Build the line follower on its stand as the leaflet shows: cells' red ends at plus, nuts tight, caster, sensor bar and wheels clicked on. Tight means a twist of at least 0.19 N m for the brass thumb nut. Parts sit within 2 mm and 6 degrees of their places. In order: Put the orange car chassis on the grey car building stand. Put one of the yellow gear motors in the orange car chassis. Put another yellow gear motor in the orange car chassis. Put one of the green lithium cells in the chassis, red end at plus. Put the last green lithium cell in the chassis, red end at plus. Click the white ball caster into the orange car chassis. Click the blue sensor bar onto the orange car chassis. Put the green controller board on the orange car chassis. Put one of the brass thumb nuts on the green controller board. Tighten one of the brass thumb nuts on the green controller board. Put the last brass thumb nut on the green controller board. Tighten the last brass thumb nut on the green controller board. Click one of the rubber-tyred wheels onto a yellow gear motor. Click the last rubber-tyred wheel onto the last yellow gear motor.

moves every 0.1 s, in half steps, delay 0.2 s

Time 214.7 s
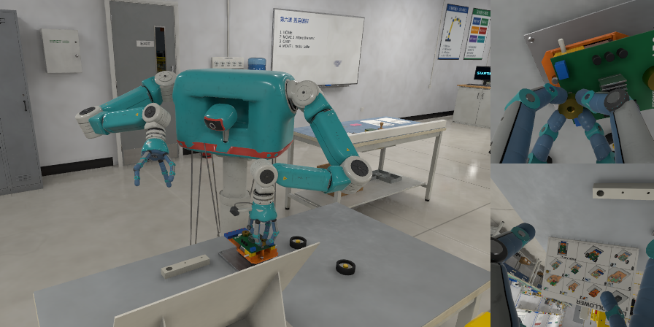C517 R433591509505579438595477479096t500445623i596500609m500555623r407500612e367561574 L515634497500600500411500546019t500514623i516500623m500482623r483500623e585588517

L500500500i487498494r512498494
L500504500i487498494r512497494
L500504502i487497493r512497494
L500500502i487497494r513497494
Li488497494r513497494
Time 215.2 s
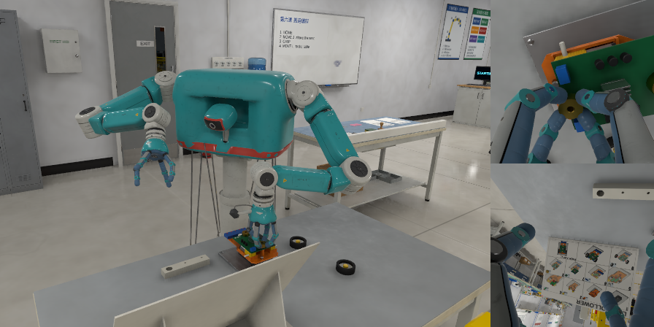C517 R433591509505579438595477479096t500445623i596500609m500555623r407500612e367561574 L515636497500600500411500546019t500514623i516500623m500482623r483500623e584588517

Lt500493497i488497494r513497494
Li488497494r513497494
Li488497494r513497494
Li488497494r513497494
Li488497494r513497494
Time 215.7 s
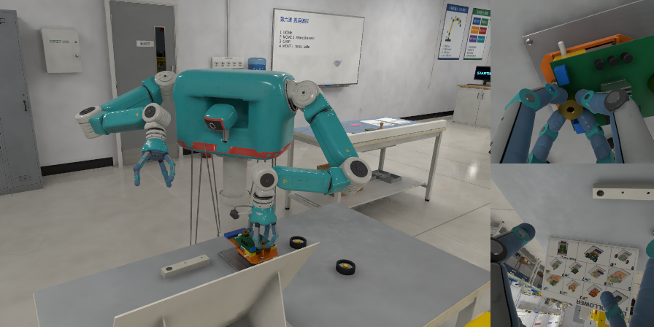C517 R433591509505579438595477479096t500445623i596500609m500555623r407500612e367561574 L515636497500600500411500546019t500514623i516500623m500481623r483500623e585588517

Li488497494r513497494
L500498500500530500500i488497494r513497494
L500498502500576500500i488497494r513497494
L502498502500606500500i488497494r513497494
L502498500502614500500i488497494r513497494
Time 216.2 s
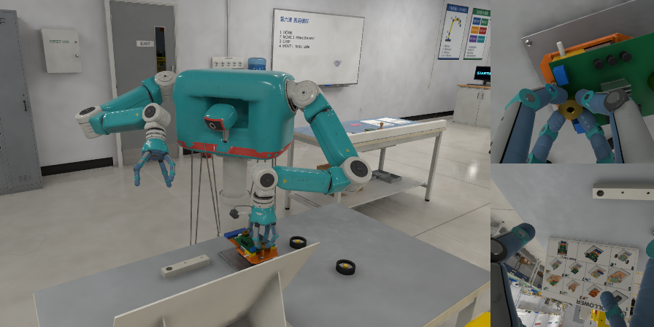C517 R433591509505579438595477479096t500445623i596500609m500555623r407500612e367561574 L515636497500600500420500560019t500514623i516500623m500481623r483500623e585586515

L502498500502616500500i488497495r513497494
L502498500500616500500i488497495r513497494e506458468
L502498498500616500500i488497494r513497494
L502498498500616500500i488497494r513497494
L501498496500616502500i488497494r513497494
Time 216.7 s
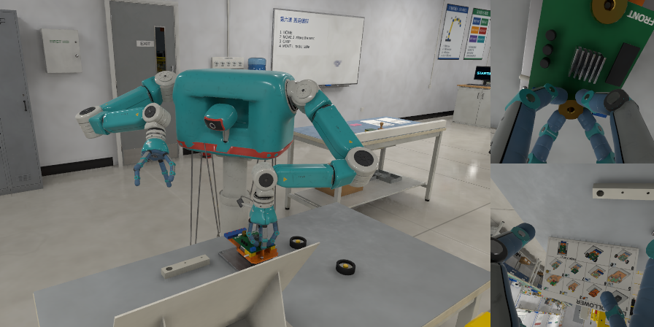C517 R433591509505579438595477479096t500445623i596500609m500555623r407500612e367561574 L516636498501600500524500597019t500514623i516500623m500482623r483500623e587575507

L501498496500614502500i488497494r513497494
L499498496500614500500i488497494r513497494
L499498496500616500500i488497494r513497494
L499498494500616500500i488497494r513497494
L497498495500616500500i488497494r513497494
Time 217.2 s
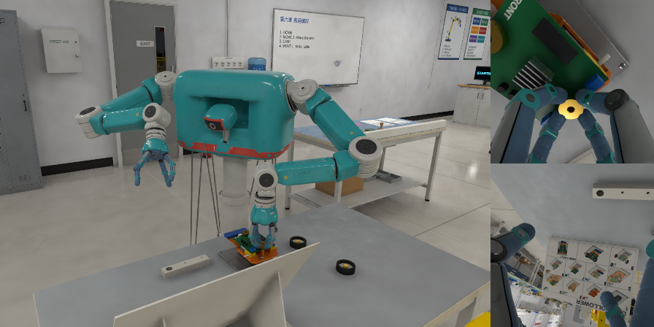C517 R433591509505579438595477479096t500445623i596500609m500555623r407500612e367561574 L516636497500600500597500525019t500514623i516500623m500482622r484500623e587567502

L497498495500616500500i487497494r512497494
L495498497500616500500i487497494r512497494
L495498497500616502500i487497494m500515493r512497494
L495498497500616502500i487497493r512497494e487470484
L495498497500616500500i487497493r511497494
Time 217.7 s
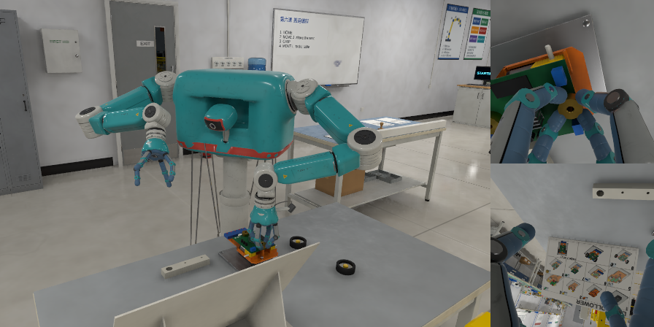C517 R433591509505579438595477479096t500445623i596500609m500555623r407500612e367561574 L516636497500600500576500435019t500514623i516500623m500482622r484500623e585559498

L493498497500616500500i487497494r511497495
L494496499500616502500i487497494r511497495
L494496499500614502500i487497494r511497495
L496498499500586500500i487497494r511497495
L496498499498540500500i487497494r511497495
